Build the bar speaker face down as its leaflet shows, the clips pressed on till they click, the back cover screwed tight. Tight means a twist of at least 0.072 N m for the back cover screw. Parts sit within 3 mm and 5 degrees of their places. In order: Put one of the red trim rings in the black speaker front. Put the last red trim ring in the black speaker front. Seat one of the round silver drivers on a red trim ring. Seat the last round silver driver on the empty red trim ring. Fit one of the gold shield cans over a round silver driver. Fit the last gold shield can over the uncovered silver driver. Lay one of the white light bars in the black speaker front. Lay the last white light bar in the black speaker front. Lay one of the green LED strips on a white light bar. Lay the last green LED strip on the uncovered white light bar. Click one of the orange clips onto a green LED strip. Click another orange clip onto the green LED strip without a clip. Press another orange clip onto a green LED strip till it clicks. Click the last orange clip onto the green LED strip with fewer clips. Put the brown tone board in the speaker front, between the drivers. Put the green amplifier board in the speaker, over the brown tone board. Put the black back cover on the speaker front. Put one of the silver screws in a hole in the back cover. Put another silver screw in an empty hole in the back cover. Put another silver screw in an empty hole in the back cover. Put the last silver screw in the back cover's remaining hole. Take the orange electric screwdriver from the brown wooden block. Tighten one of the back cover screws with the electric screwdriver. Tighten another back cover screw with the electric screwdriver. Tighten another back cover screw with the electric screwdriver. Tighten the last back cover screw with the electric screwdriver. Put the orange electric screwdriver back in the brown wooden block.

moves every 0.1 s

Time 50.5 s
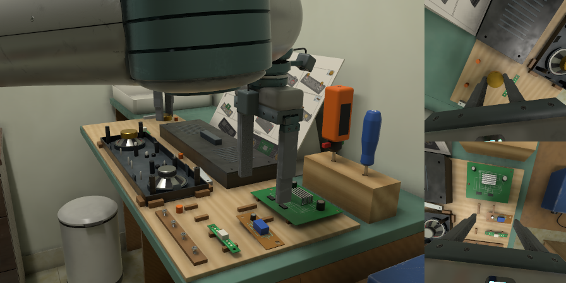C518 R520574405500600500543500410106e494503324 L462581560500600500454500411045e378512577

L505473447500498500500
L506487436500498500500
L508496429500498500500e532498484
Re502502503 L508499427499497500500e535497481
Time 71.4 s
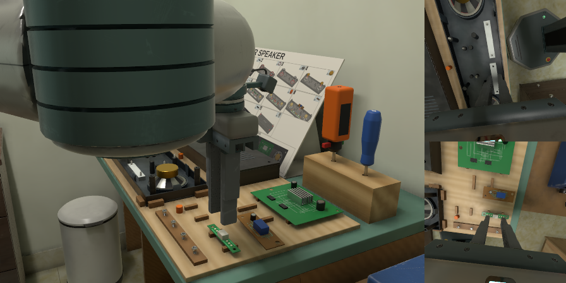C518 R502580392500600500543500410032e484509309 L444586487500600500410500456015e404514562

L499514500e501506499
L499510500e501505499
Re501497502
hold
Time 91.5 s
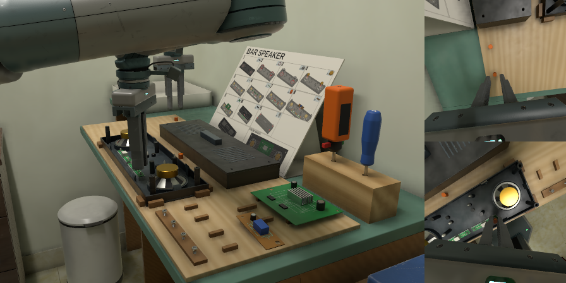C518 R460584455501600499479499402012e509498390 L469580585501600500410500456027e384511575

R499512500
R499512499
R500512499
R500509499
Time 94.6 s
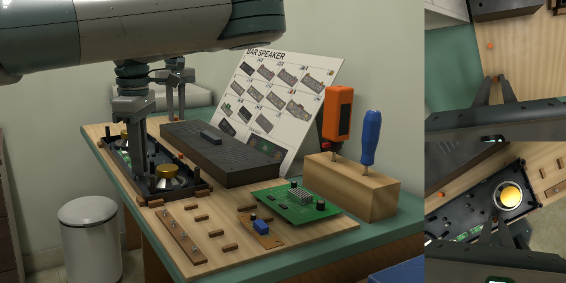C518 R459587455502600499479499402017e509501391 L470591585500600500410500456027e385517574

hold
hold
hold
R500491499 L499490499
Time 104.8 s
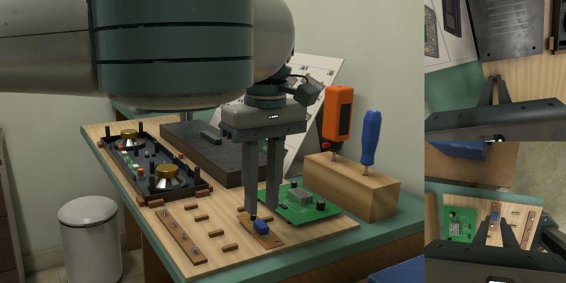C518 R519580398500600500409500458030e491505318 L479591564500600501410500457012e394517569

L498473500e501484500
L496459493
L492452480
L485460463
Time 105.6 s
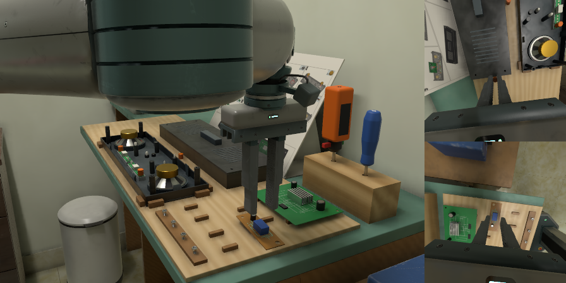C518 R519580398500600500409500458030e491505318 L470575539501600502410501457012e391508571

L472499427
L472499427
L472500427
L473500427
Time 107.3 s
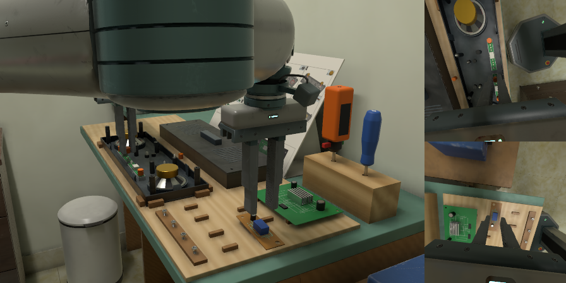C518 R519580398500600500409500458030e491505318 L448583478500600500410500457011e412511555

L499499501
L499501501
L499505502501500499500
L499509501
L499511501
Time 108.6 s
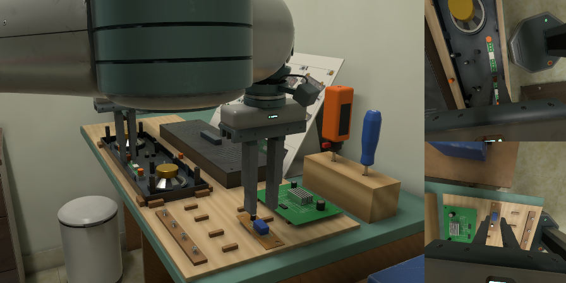C518 R519580398500600500409500458030e491505318 L448588479501600502410501456011e412514554

L499501501
L499499501
L499498501
hold
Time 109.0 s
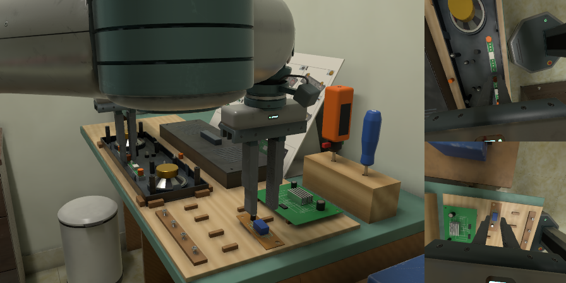C518 R519580398500600500409500458030e491505318 L448588479500600501410501456011e412514554

hold
hold
L499498501500500499510
L499498501500500499505
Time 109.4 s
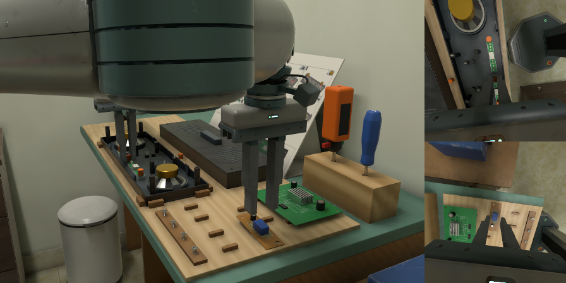C518 R519580398500600500409500458030e491505318 L448587479500600502410501456020e412514554

hold
hold
hold
hold
L501485501
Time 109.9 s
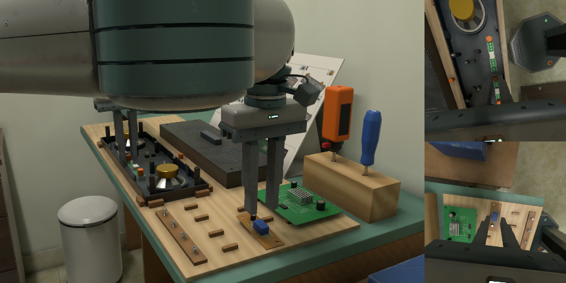C518 R519580398500600500409500458030e491505318 L448587479501600501410501456016e412514555

L503472502498499501500
L506469503498493501500
L509475504498487500500
L511485505499481500500
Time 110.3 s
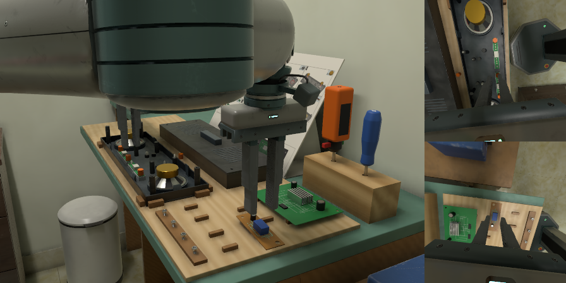C518 R519580398500600500409500458030e491505318 L450579480500600500414500449016e411509555

L513492506500478500510
L514496506500476500500
L515498506500475500500
L516499507500475500500
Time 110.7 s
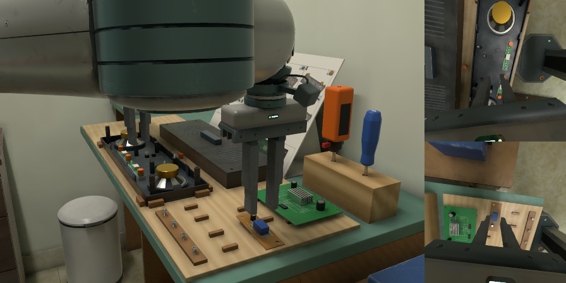C518 R519580398500600500409500458030e491505318 L455578482500600500430500429026e411508555

L516500508500475500500
L516500508500476500500
L516500508500476499500e502498498
L516500507500476499500
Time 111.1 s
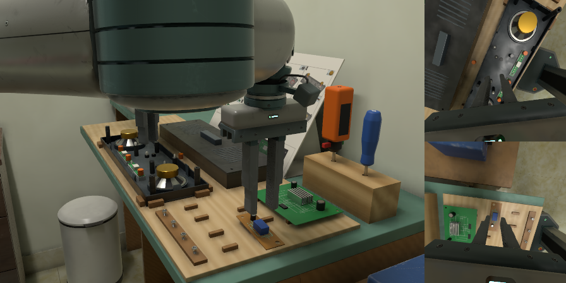C518 R519580398500600500409500458030e491505318 L461578484500600500452500413026e412508554

L517500507500475499500
L517500507500475500500
L517500507500475500500
L516500507500475500500
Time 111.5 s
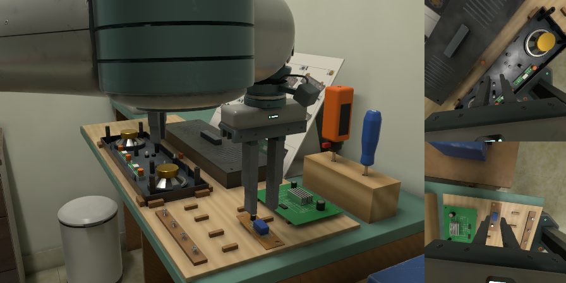C518 R519580398500600500409500458030e491504318 L467578486500600500477500403026e413508553

L516501507500475499500
L516500508500475499500
L516500508500475499500
L516500508500476500500
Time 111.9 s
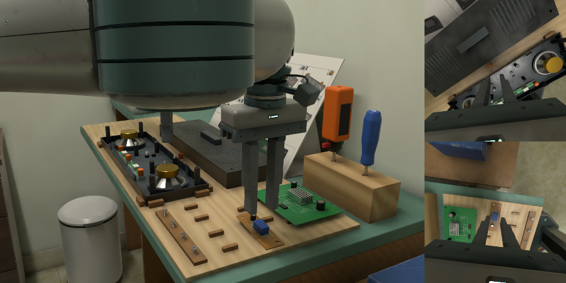C518 R519580398500600500409500458030e491504318 L472578489500600500505500400026e414508552

L516500507500476500500
L515500506500478500500e506497493
L513500505500481500500e505497494
L508499504500487499500e504499496
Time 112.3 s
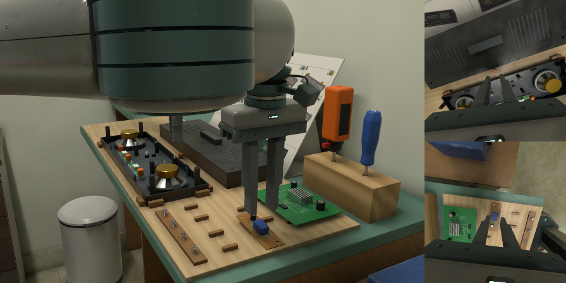C518 R519580398500600500409500458030e491505318 L477579490500600499528500404026e416508550

L504499503
hold
hold
hold
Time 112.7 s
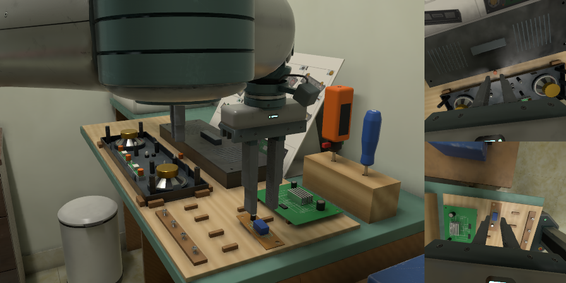C518 R519580398500600500409500458030e491503318 L478579491501600499532499405026e416508550

hold
Re501504502 L499512500501500500500
L499524500501500501500
L499533500
L499531500
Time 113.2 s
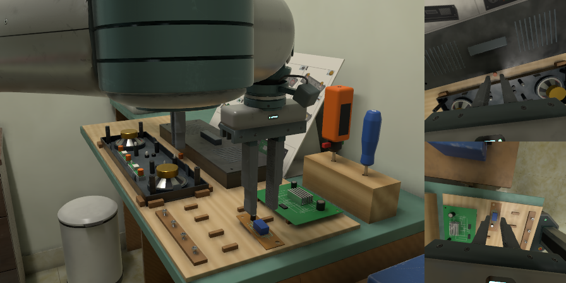C518 R519580398500600500409500458030e491504318 L478585491500600500532500405026e417512549

L498523500
L498513500
L499505500
hold
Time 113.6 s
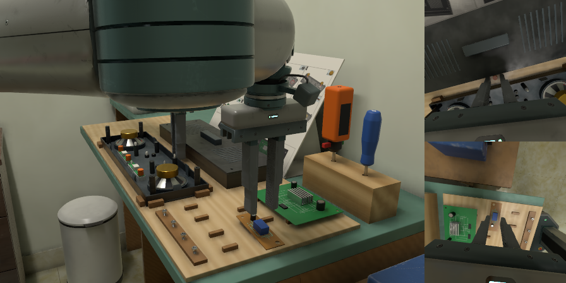C518 R519580398500600500409500458030e491504318 L478591491500600500532501405026e417516549

hold
hold
L499499500500500500473
hold
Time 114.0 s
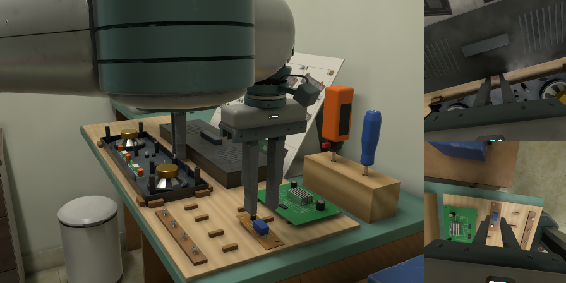C518 R519580398500600500409500458030e491504318 L478591491500600500532500405012e417516549

hold
hold
L498496500
L498482500
L495466498
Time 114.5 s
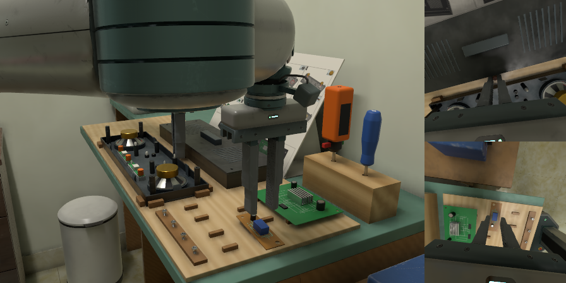C518 R519580398500600500409500458030e491504318 L478590491499600500532501405012e417516549

L484458490
L470460480e496475504
L454472470e497481502
L445485464e497488503
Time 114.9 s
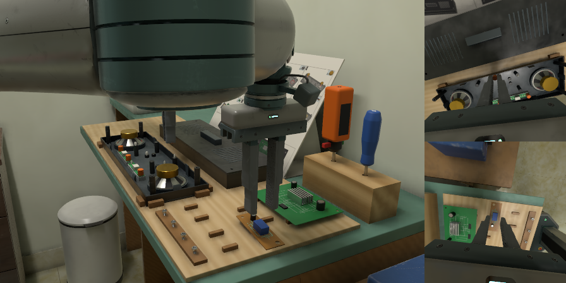C518 R519580398500600500409500458030e491504318 L471578486500600501532500405012e416508550

L441497461e500497500
L443504463
L455514471
L470520481
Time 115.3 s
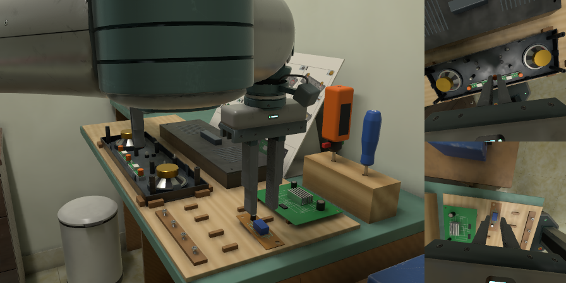C518 R519580398500600500409500458030e491505318 L453579474500600501532501405012e416508550

L484517490
L492510496
hold
hold
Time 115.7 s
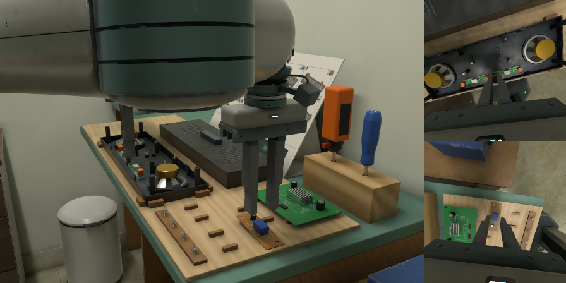C518 R519580398500600500409500458030e491505318 L450582472499600500532501405012e417510549

hold
hold
L499503500
L499507500499500501500
L499511500
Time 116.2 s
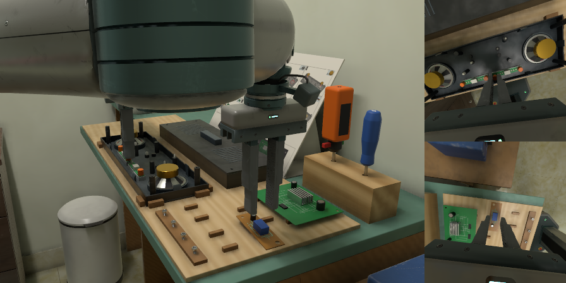C518 R519580398500600500409500458030e491505318 L450583472499600500532500405011e417511549

L499512501
L499513501
L499513500
L499509500
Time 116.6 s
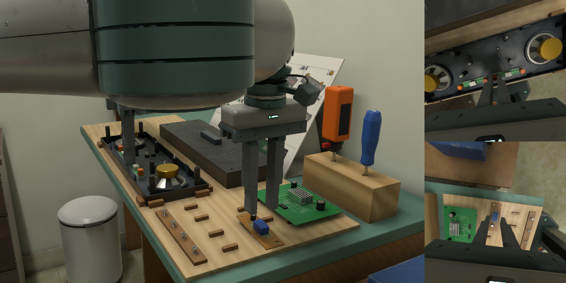C518 R519580398500600500409500458030e491505318 L450588472498600500532500405011e416514550

hold
hold
L498504500500500500500
hold
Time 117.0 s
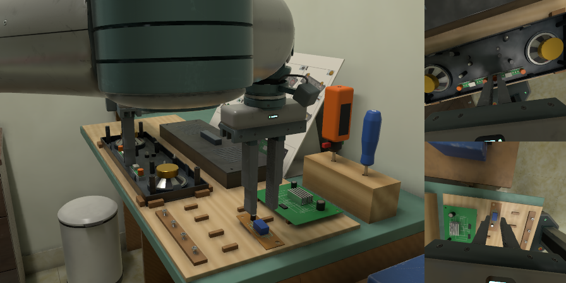C518 R519580398500600500409500458030e491505318 L450588472499600500532500405011e416514550

hold
L498501500
L499499500
L499498500
hold
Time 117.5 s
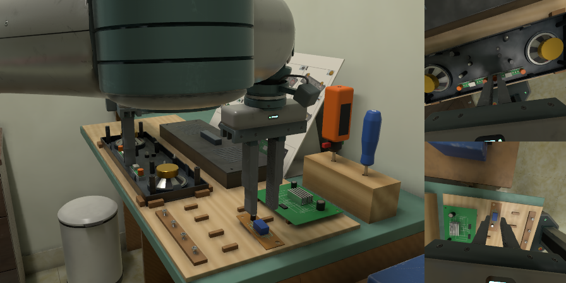C518 R519580398500600500409500458030e491505318 L450588472499600500532500405011e416514550

hold
hold
hold
L498499500500500500510
L498499500500500500505
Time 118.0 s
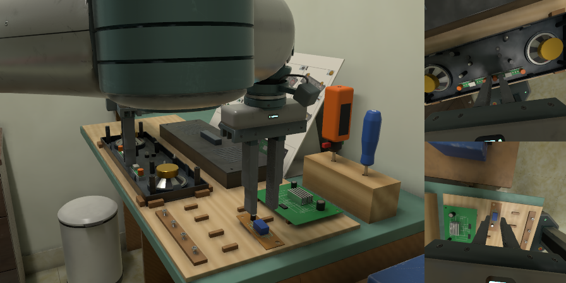C518 R519580398500600500409500458030e491505318 L450588472499600500532500405020e416514550

hold
hold
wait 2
L500493501500500499500
L502488501
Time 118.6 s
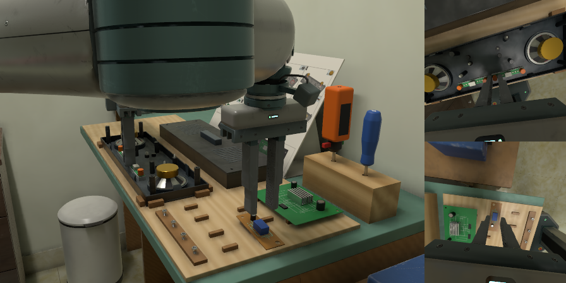C518 R519580398500600500409500458030e491505318 L450587472499600500532500405016e416513550

L502485501500500498500
L502486501
L501490501
L500494501
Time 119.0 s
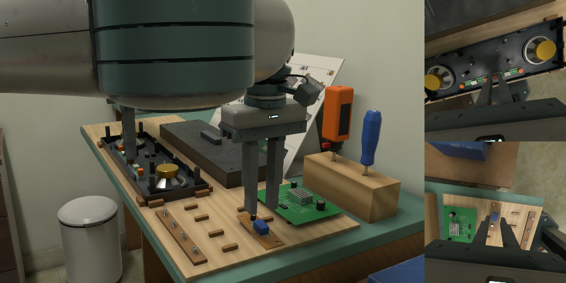C518 R519580398500600500409500458030e491505318 L451583472500600500532500405016e416511550

hold
hold
L499499500500500500483
hold
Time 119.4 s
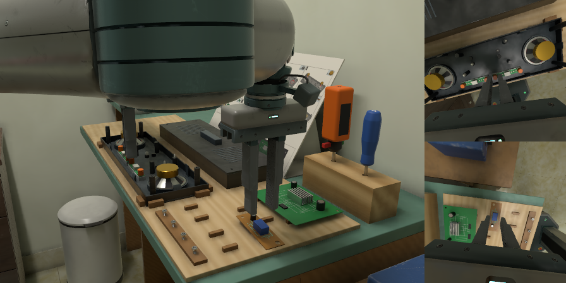C518 R519580398500600500409500458030e491505318 L451583472500600500532500405011e416511550

hold
hold
L498501501
L498505501
L498509501
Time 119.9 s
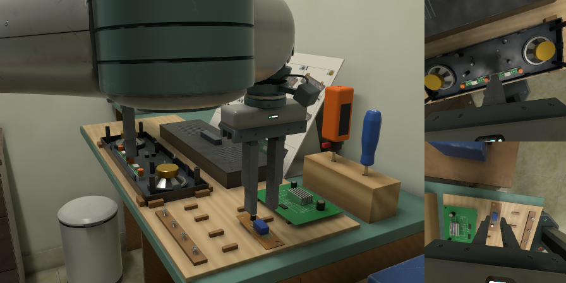C518 R519580398500600500409500458030e491505318 L451583472500600500532500405000e416511550

L499511500
L499509500
L499509500
L499508500
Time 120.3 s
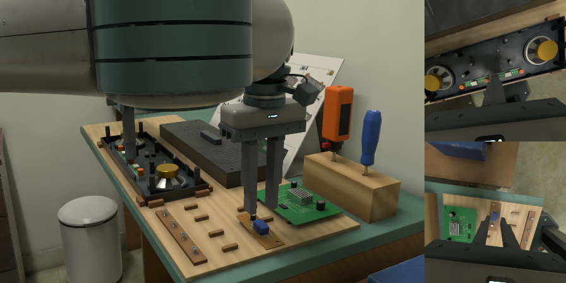C518 R519580398500600500409500458030e491504318 L451585472500600500532500405000e416512550

L499508500500500500500
hold
hold
L499502500
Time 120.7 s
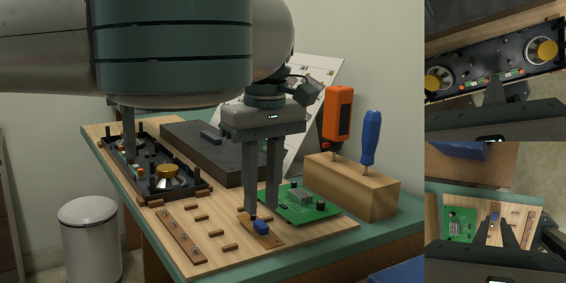C518 R519580398500600500409500458030e491505318 L451585472500600500532500405000e416512550

L499497500500500500517
L499496500
hold
hold
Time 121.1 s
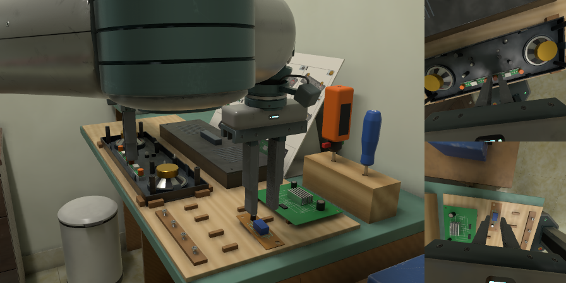C518 R519580398500600500409500458030e491505318 L451584472500600500532500405017e416512550

hold
L499498500
hold
hold
R499509501506500502500
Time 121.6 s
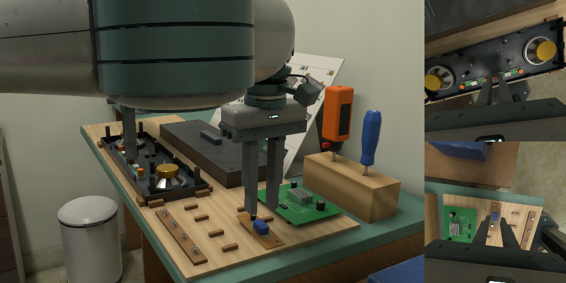C518 R519580398500600501409500458030e490505318 L451584472500600500532500405017e416512550

R499519501511500504500
R499525500
R499524500507500502500
R499517501
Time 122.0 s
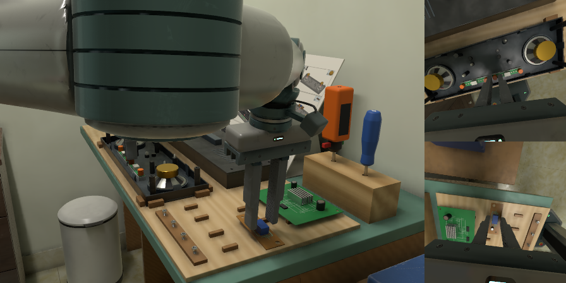C518 R519587398496599509409501458030e488508315 L451584472500600500532500405017e416512550

hold
R499503500
hold
hold
